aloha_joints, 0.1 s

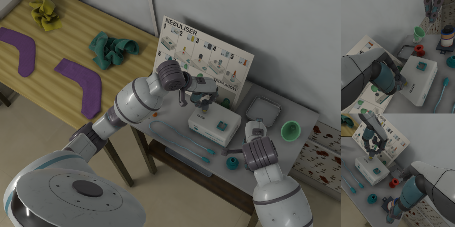R joints 72 35 -50 122 47 -85 31, 639 -14 1000, 0 0 -100, 82 58 0, 119, tips 21 -14 152, 30 130 154, 6 130 155. L joints 44 32 -9 117 40 -92 6, 675 250 938, -3 -1 -100, -94 34 2, 11, tips 21 -37 152, 24 -80 154, 9 -56 78. Torso joints 480. Base. Camera 170 -289 2220, 26 41 -88, 74 -66 -9
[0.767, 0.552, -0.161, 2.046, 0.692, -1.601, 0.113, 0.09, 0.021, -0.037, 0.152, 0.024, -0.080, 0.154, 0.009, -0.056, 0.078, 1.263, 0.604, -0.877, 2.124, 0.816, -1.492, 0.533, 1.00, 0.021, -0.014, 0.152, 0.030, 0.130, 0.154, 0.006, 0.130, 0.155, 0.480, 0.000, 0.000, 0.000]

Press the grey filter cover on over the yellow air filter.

[0.762, 0.552, -0.162, 2.046, 0.687, -1.590, 0.111, 0.00, 0.026, -0.069, 0.140, 0.029, -0.048, 0.141, 0.009, -0.056, 0.078, 1.263, 0.605, -0.876, 2.123, 0.818, -1.490, 0.532, 1.00, 0.021, -0.014, 0.152, 0.030, 0.130, 0.154, 0.006, 0.130, 0.155, 0.480, 0.000, 0.000, 0.000]
